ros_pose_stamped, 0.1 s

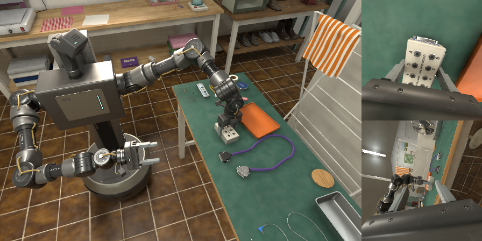R 510 283 126, 14 99 0, 41 -6 -91, 68. L 422 667 27, 3 0 -100, -13 99 0, 76. Camera 1002 245 859, -64 19 -74, 29 96 0
right_pose: {position: {x: 0.5096, y: 0.2832, z: 0.1260}, orientation: {x: -0.700, y: -0.101, z: -0.197, w: 0.679}}
right_gripper: {position: 0.0677}
left_pose: {position: {x: 0.4215, y: 0.6672, z: 0.0269}, orientation: {x: -0.065, y: 0.998, z: 0.001, w: 0.016}}
left_gripper: {position: 0.0764}

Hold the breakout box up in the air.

right_pose: {position: {x: 0.5097, y: 0.2833, z: 0.1259}, orientation: {x: -0.700, y: -0.101, z: -0.197, w: 0.679}}
left_pose: {position: {x: 0.4215, y: 0.6671, z: 0.0351}, orientation: {x: -0.065, y: 0.998, z: 0.001, w: 0.016}}
left_gripper: {position: 0.0664}
